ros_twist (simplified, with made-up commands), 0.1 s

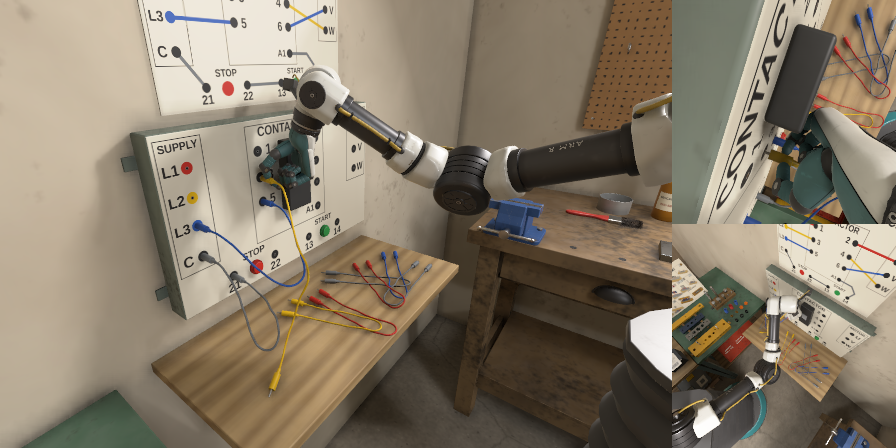R 529 -610 323, 81 14 -57, -46 -46 -76, 4, tips 16 33 106, 18 59 109, 6 45 62, -10 43 56, -22 42 51. Base. Camera 504 130 549, -15 -90 -41, -99 17 -2

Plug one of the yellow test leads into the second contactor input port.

twist: {linear: {x: -0.018, y: 0.028, z: -0.012}, angular: {x: 0.10, y: 0.13, z: -0.26}}
gripper: {position: 0.008}
thumb: {thumb_x: 0.000, thumb_y: 0.000, thumb_z: 0.000}
index: {index_x: 0.006, index_y: 0.009, index_z: 0.000}
middle: {middle_x: 0.000, middle_y: 0.000, middle_z: 0.000}
ring: {ring_x: 0.000, ring_y: 0.000, ring_z: 0.000}
little: {little_x: 0.000, little_y: 0.000, little_z: 0.000}
cmd_vel: {linear: {x: 0.001, y: -0.003}, angular: {z: 0.00}}
